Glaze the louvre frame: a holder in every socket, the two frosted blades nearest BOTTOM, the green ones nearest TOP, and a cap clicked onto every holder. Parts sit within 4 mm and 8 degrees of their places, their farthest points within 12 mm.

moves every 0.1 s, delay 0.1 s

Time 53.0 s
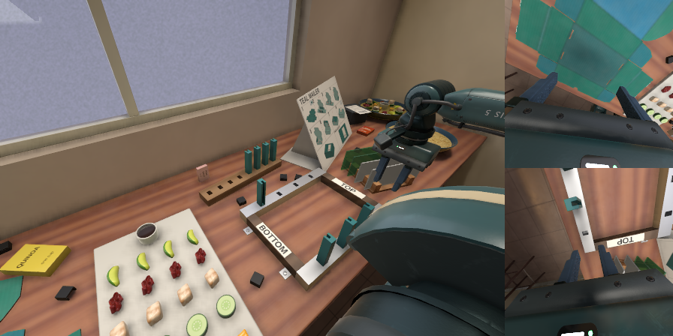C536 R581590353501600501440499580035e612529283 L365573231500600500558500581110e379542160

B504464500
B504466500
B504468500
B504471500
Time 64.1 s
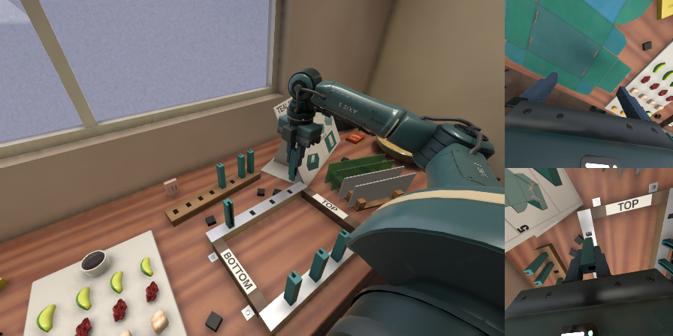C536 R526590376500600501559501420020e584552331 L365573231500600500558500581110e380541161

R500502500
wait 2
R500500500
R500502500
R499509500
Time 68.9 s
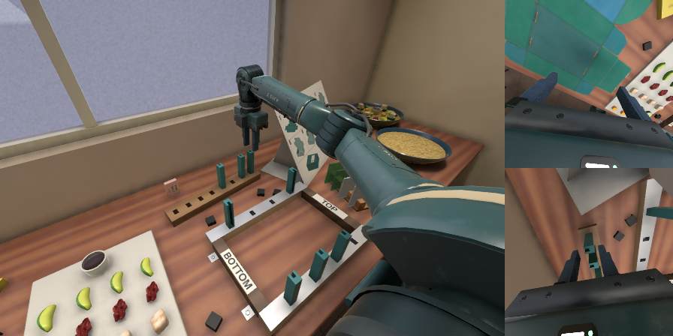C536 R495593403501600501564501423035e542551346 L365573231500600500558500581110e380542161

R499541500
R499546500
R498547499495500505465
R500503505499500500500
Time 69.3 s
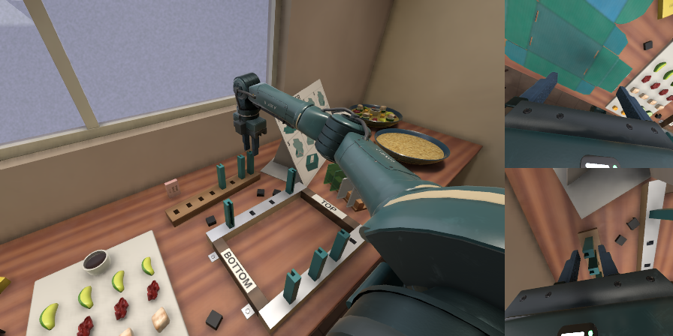C536 R495597405506600507563502422035e542553347 L365574231500600501558499581110e380542163

hold
R500477499502500501510
hold
hold
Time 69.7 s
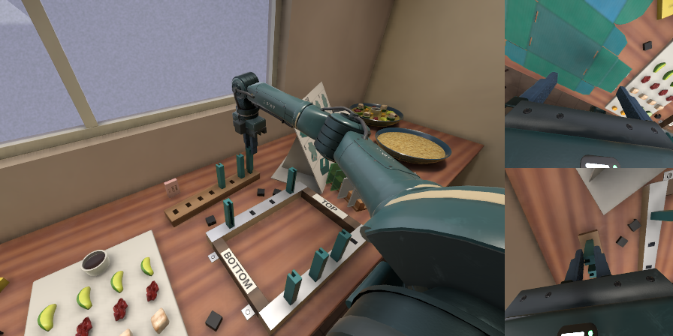C536 R495597405507600506563501422020e541553346 L365573231500600500558500581110e380542162

hold
hold
hold
hold
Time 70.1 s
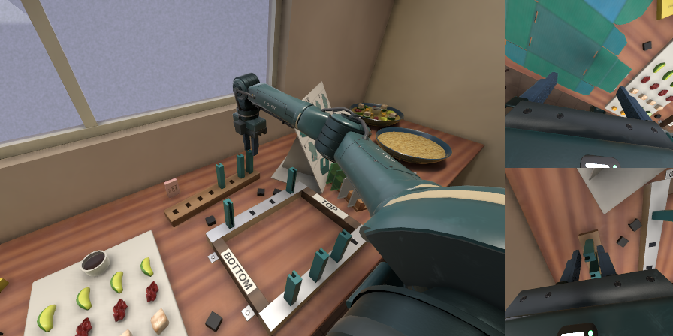C536 R495598404506600506563501423035e542553346 L365573231500600500558500581110e380542161

R500500500
hold
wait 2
R500499500
R500498500500500501500
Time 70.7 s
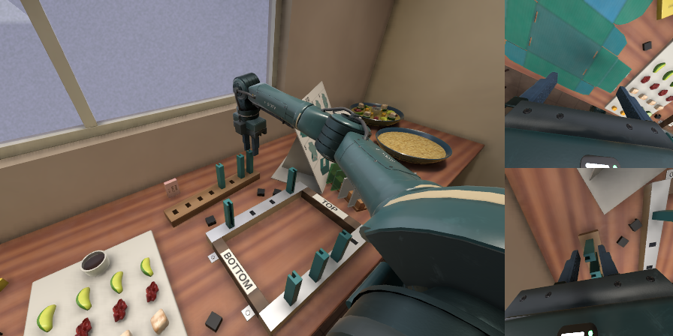C536 R495598404506600506563501422035e542553345 L365573231500600500558500581110e380541161

R499496499498500502500
R498494498497500504500
R498492497496500505500
R499493497497500504500
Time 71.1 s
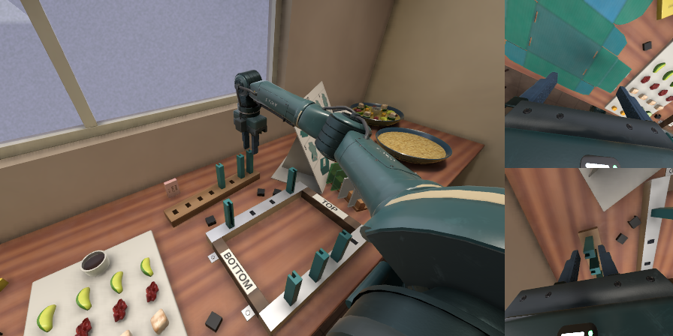C536 R494596404502600503563501422035e542552345 L365573231500600500558500581110e380541161

R500496499498500502500
hold
hold
R498507499501500499500
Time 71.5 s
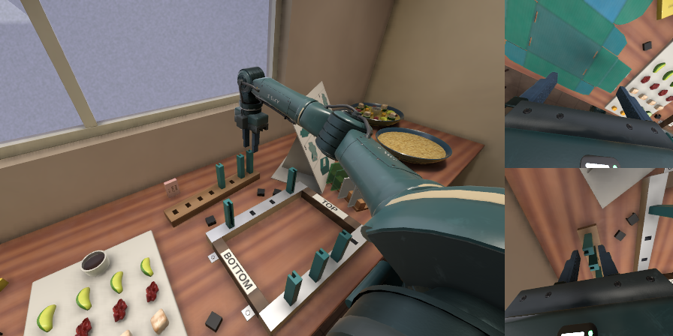C536 R494594403499600500563501422035e542551346 L365573231500600500558500581110e380541161

R498514499501500498500
R499523500
R499528500
R500526500
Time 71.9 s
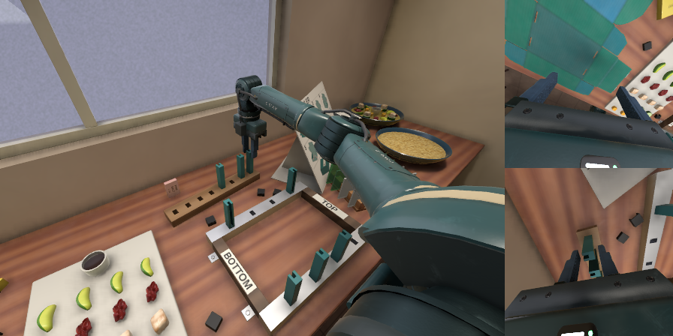C536 R494601403501600501563500422035e542554345 L365573231500600500558500581110e380541161

R500517500
R500508500
R500503500
hold
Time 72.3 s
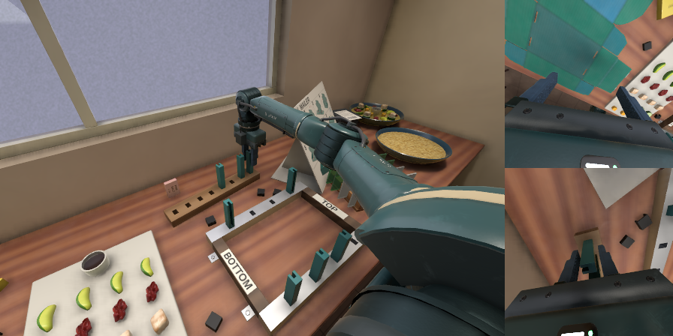C536 R494608403500600501563500422035e542557345 L365573231500600500558500581110e380541161

R500500500500500500466
hold
hold
hold
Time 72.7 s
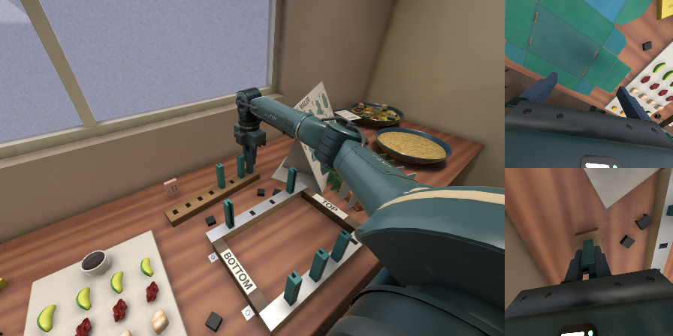C536 R494608403500600501563500422020e542557345 L365573231500600500558500581110e380541161

hold
hold
R501491500
R500481500
R500472500
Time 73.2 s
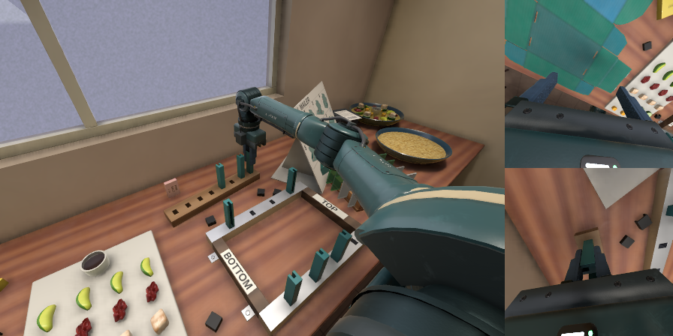C536 R494607403501600501563500423020e542557345 L365573230500600500558500581110e380541161

R500468499500499499500
R502474496500493500500
R504484492500486500500
R507493490499482500500
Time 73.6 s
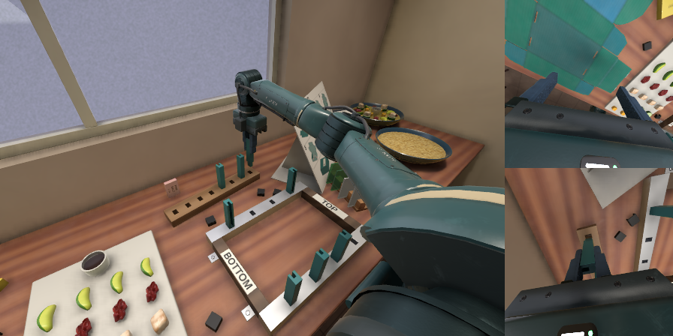C536 R494595402501600501566500425020e542552345 L365573231500600500558500581110e380542161

R507497490499481500500
R506499489500480500500
R504498489500480500500
R503498489499481500500
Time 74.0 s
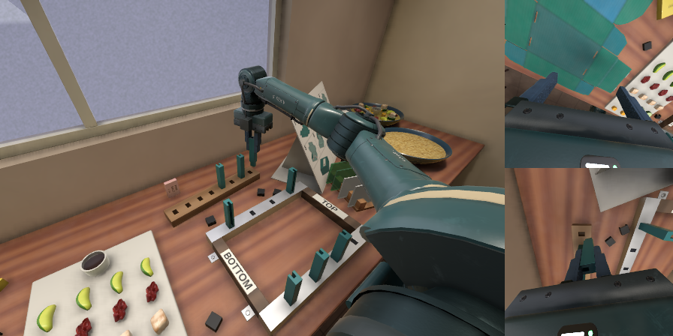C536 R497593398501600501584500446020e549552345 L365573231500600500558500581110e380541161

R502499489499481500500
R501500489500481500500
R500499489500480500500
R501499490499480500500
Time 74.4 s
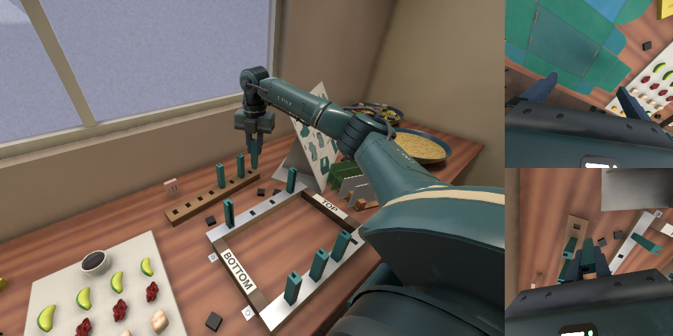C536 R497592393501600501596500472020e553552344 L365573231500600500558500581110e380541161

R500499490499481500500
R500499489500481500500
R500498489500481500500
R500498489500480500500
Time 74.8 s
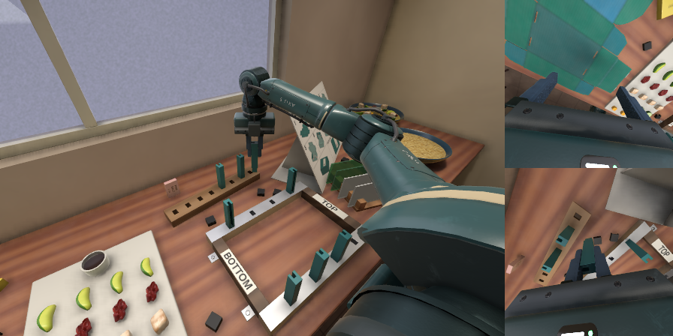C536 R498591389501600501600499501020e556552344 L365573230500600500558500581110e380541161

R500499489499480500500
R500499489499481500500
R500499489500481500500
R499498489500481500500
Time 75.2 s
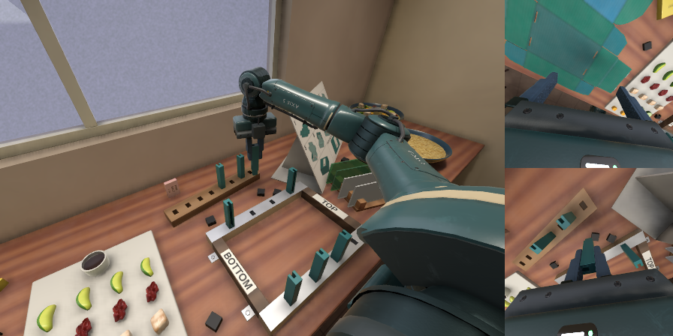C536 R498591384500600500595499530020e559552343 L365573231500600500558500581110e380541161

R499498489500480500500
R500499489500481500500
R500499489499481500500
R499499489499481500500
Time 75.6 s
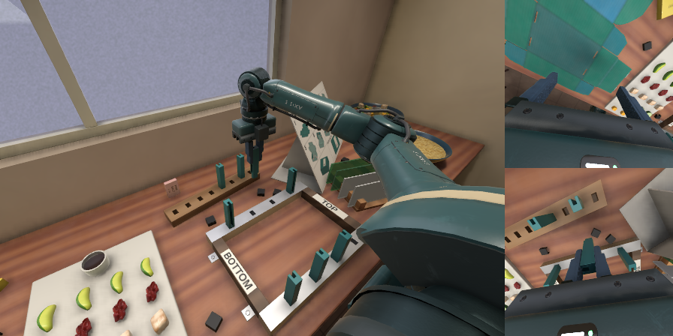C536 R497590380500600501583499556020e561552342 L365573231500600500558500581110e380541161

R499498490500480500500
R499498489500480500500
R499498489500481500500
R499499489500481500500
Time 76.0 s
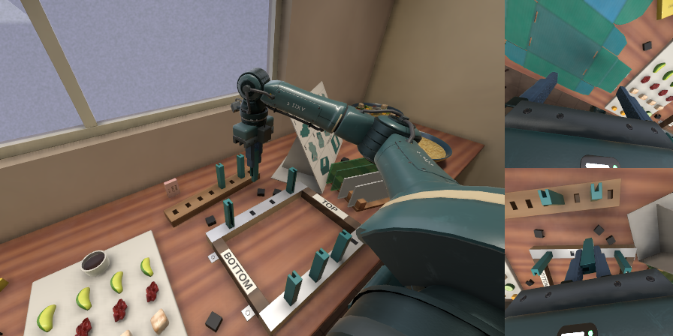C536 R497589375500600501563499578020e563552342 L365573231500600500558500581110e380541161

R499499489499481500500
R499499489499480500500
R499498490500480500500
R499498489500481500500
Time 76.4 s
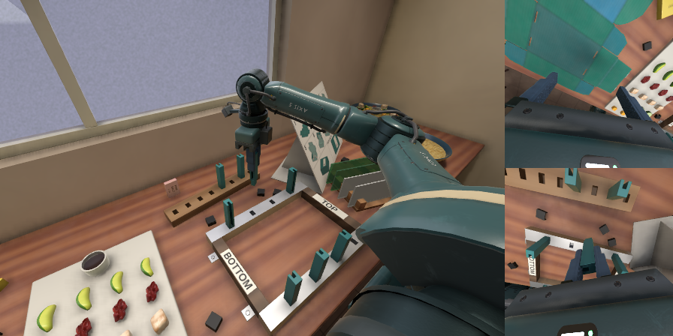C536 R497589370500600501538499592020e564552341 L365573231500600500558500581110e380541161

R500498489500481500500
R500499489499481500500
R499499489499481500500
R499499489500480500500
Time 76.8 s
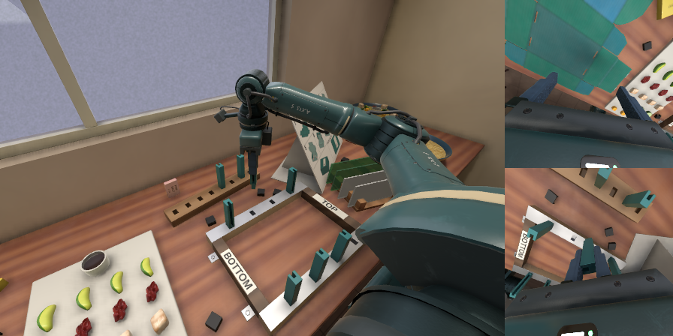C536 R496588366500600501510499599020e565552341 L365573231500600500558500581110e380541161

R499498489500480500500
R499498489500481500500
R499499490500481500500
R499499489499480500500
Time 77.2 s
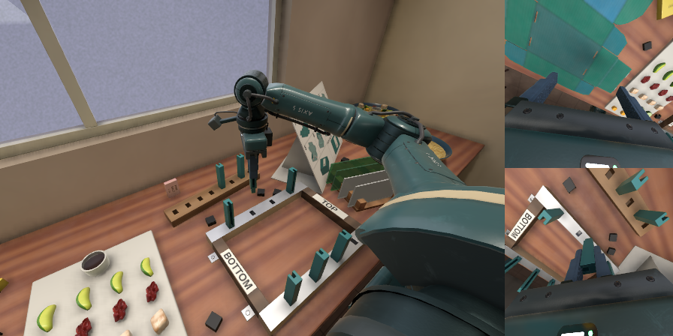C536 R496588361500600501482499598020e566552341 L365573231500600500558500581110e380541161

R500499489499481500500
R500500489500481500500
R500503490500481500500
R499506492500486500500
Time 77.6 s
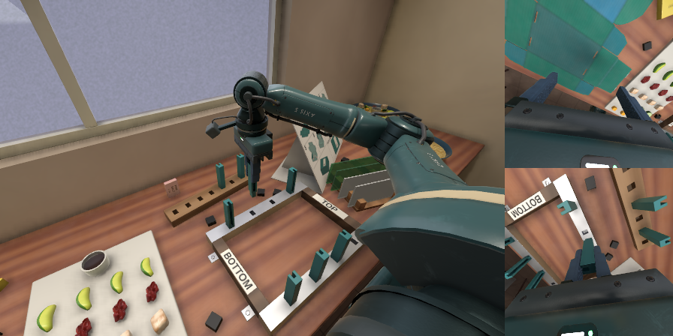C536 R496587356500600501454499589020e567552340 L365573231500600500558500581110e380541161

R499509495500491500500
R500508498
R500505500
R500502500
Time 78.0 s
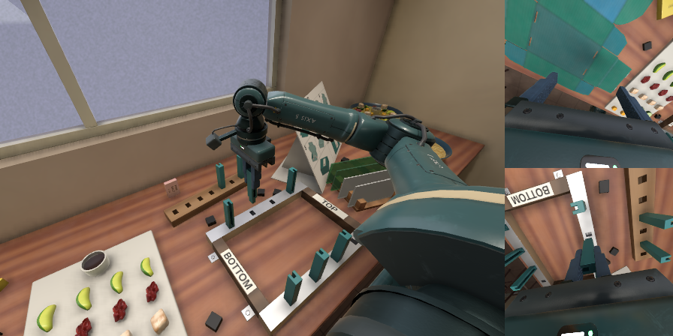C536 R496591354500600501441499581020e568553340 L365573231500600500558500581110e380541161

hold
hold
R500510500
R500519499499499501500
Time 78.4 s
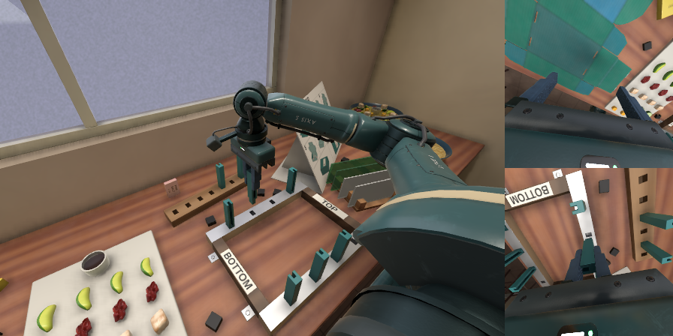C536 R495591354500600501441499581020e568553340 L365573231500600500558500581110e380541161

R500525499e506504497
R501525500
R501522500
R500519500
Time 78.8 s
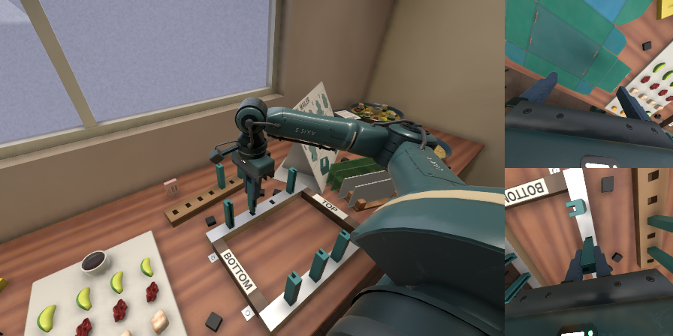C536 R496602353499600500440500580020e570556339 L365573231500600500558500581110e380542161

R500516500
R500517500
R500515500
R500511500
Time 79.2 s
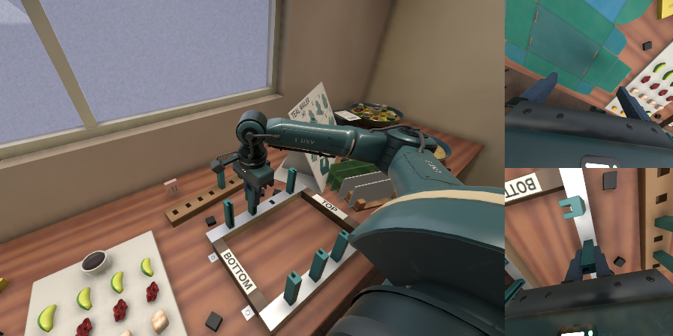C536 R495607354499600501440499580020e570557339 L365574231500600500558500581110e380542161

hold
hold
R500507500500500500515
R500504500
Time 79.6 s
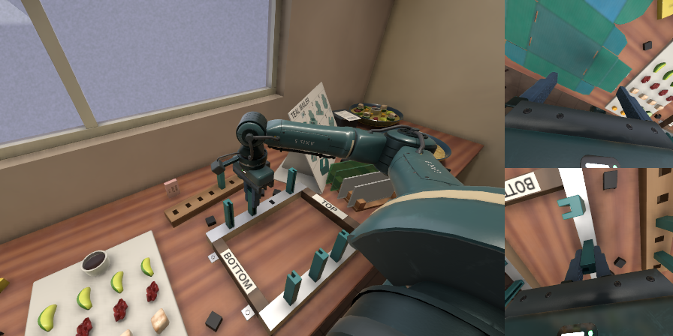C536 R496608354499600500440499580026e570558338 L365574231500600500558500581110e380542161

R499497500
hold
R500497500
R500496501
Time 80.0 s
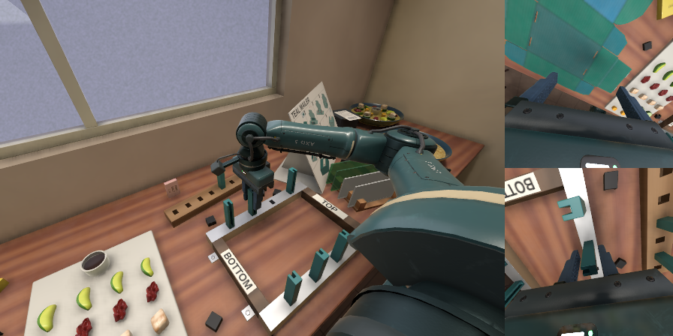C536 R495607354499600501440499580035e570558338 L365573231500600500558500581110e380542161

R500489500
R500482500
R500473500
R498467501
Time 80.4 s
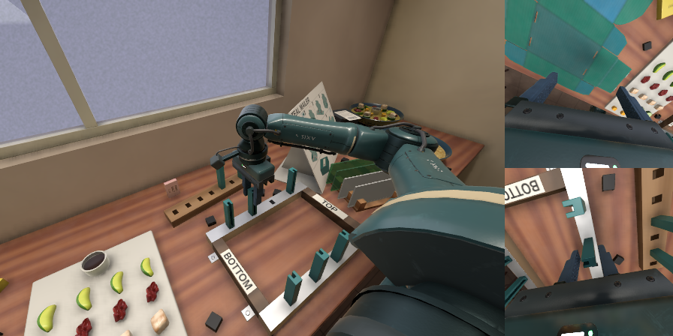C536 R496602354499600501441499580035e570556338 L365573231500600500558500581110e380542161

R492472509
R484482518500499499500
R475491529500497499500
R468495537500497500500
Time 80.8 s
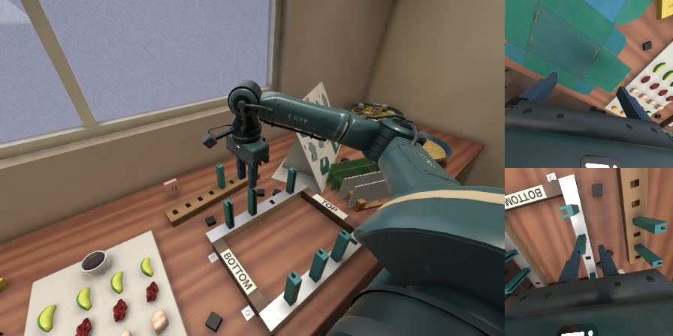C536 R491591359500600501440499580035e565553341 L365573231500600500558500581110e380542161

R466496540500497500500
R466497540501497500500
R468499537501497500500
R473502531501497500500
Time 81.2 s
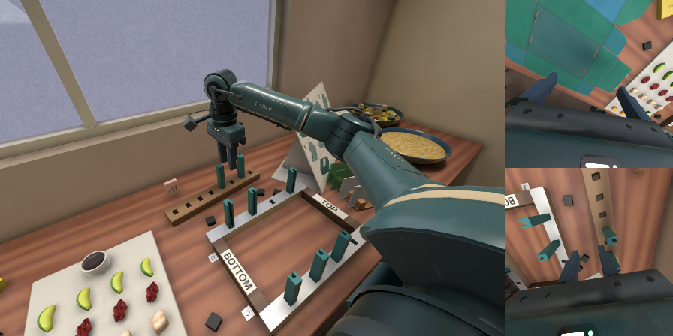C536 R477590375500600500436500577035e546552345 L365573231500600500558500581110e380542161

R483506520
R493510510
R498509504
R500506501
